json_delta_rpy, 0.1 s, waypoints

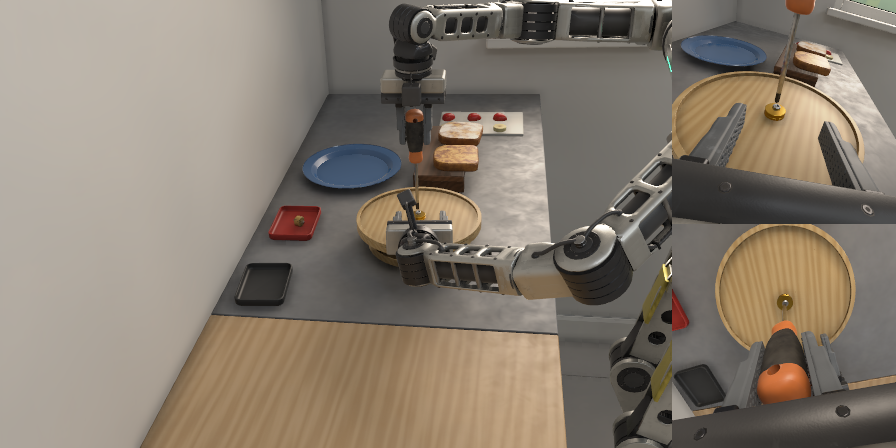R 534 39 1086, 0 0 -100, -100 -6 0, 33. L 514 112 958, 15 -97 -18, -99 -15 0, 69. Base. Camera 295 1351 1686, 25 -83 -50, -96 -25 -7

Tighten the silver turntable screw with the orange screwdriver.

{"right": {"position": {"x": -1.2, "y": 0.7, "z": 0.1}, "rotation": {"roll": 0.0, "pitch": 0.0, "yaw": 42.0}, "grip": 0.00}, "left": {"position": {"x": -0.5, "y": -0.6, "z": 0.7}, "rotation": {"roll": 0.3, "pitch": -0.1, "yaw": -0.2}}}
